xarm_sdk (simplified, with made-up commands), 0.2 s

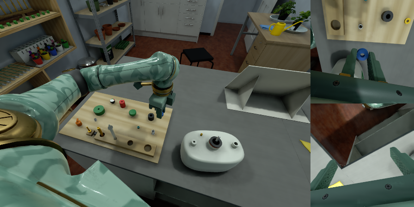R 305 -289 189, 0 0 -100, 0 100 0, 110. L 429 219 179, 0 0 -100, 99 16 0, 23. Base. Head 35 47. Camera 141 46 598, 56 39 -74, 57 -82 0
right.set_servo_cartesian([305.1, -289.5, 188.7, -179.9, -0.1, -180.0])
right.set_gripper_position(850)
left.set_servo_cartesian([428.8, 218.7, 179.3, 179.8, -0.1, 99.3])
left.set_gripper_position(177)
base.move(0.0, 0.0, 0.0)
head.move(34.9, 47.3)

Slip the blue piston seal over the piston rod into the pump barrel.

right.set_servo_cartesian([305.1, -289.5, 188.7, -180.0, 0.0, -180.0])
left.set_servo_cartesian([435.2, 168.8, 192.3, 179.9, 0.2, 99.3])
left.set_gripper_position(163)
